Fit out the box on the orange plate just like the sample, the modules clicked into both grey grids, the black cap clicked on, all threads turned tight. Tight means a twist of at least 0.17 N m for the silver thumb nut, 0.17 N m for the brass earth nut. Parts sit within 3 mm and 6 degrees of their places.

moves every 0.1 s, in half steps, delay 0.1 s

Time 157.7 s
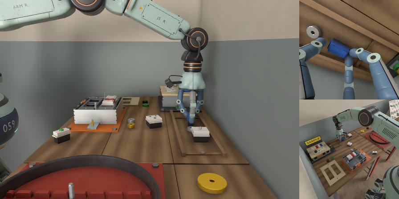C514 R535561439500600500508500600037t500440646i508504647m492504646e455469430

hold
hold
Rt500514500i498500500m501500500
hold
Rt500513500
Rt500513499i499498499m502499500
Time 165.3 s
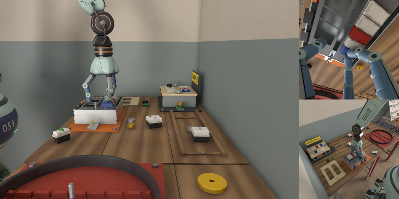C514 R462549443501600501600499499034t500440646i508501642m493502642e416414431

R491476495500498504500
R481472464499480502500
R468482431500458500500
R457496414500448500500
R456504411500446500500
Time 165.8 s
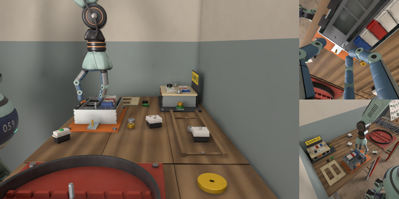C514 R456545431500600501597500524036t500440646i508503645m492505646e409409425

R456508411499444502500
R456512411497442501500
R460518416498446499500
R463524424498452499500
R473536446497462501500
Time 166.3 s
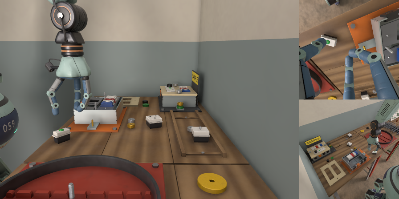C514 R445549408501600501574499568036t500440646i508503645m492505646e408408416

R484542471497472501500
R495530488
R497510496500496500500
hold
hold
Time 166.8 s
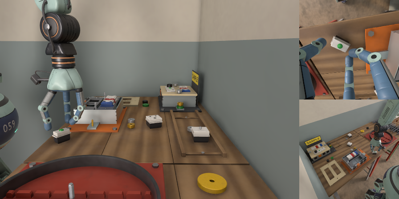C514 R442555404500600500564500577036t500440646i508503645m492505646e413411413

R499516502500498500500
R499532502500496500500
R499532502
R499522502
R500510500
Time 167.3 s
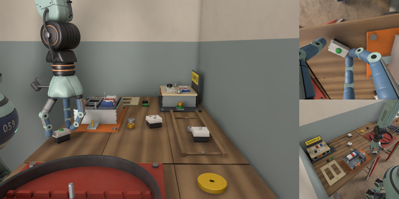C514 R442561404500600500563500578036t500440646i508503644m492505646e418415412

hold
hold
hold
hold
hold
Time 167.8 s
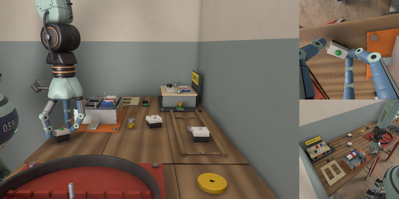C514 R442561404500600500563500578035t500440646i507502644m492505646e419415412

Rt500514500i499500500m501499501
Ri499500500
Rt500513500i501500500
Rt500513499
Rt500514498i502496500
Ri502494499m502497498
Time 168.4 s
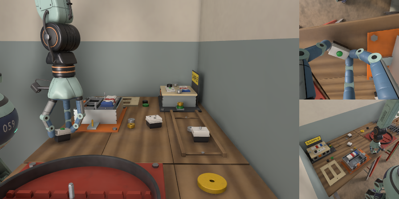C514 R442561404500600500563500578029t500451647i507505644m493506647e418415412

Ri500493499m502495498
Ri498491498m502493497
Rt500512499i498494499m501492498
hold
hold
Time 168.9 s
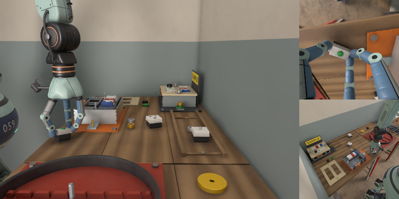C514 R442561404500600500563500578029t500451646i508505645m493506647e418415412

R501478503500506500500
R503452511500514500500
R507442536500528500500
R511444561500540500500
R517454581499544502500
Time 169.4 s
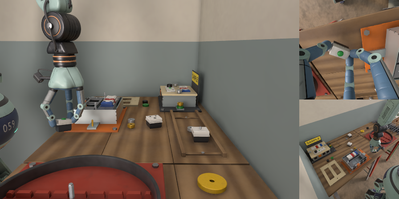C514 R443551410500600500574500567029t500451647i508505645m493506647e408408417

R518468590500546500500
R518480598502548501500
R519486600502548501500
R520490599502546501500
R518494595503544499500m500498499
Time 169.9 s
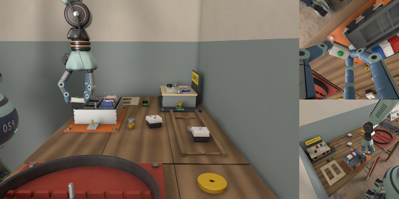C514 R448544435500600499595501530029t500451647i508505645m493506647e405407427

R516498585503540499500m500496499
R514502572503534499500m500495498
R510510552502524501500m501492498
R507518529502514501500m502491497
R502514513m503491497
